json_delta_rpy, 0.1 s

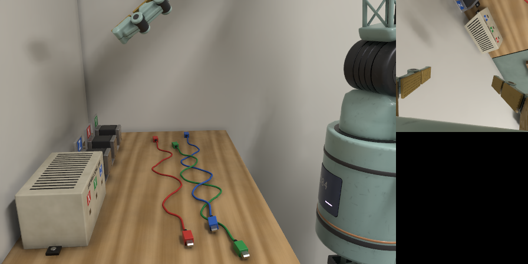R 725 186 429, 75 16 -65, -55 70 -46, 171. Base. Camera 598 881 413, -9 -95 -30, -100 9 0

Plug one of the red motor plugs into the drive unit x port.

{"arm": {"position": {"x": -4.7, "y": 2.2, "z": -4.7}, "rotation": {"roll": -2.8, "pitch": -0.1, "yaw": 2.5}, "grip": 0.75}}
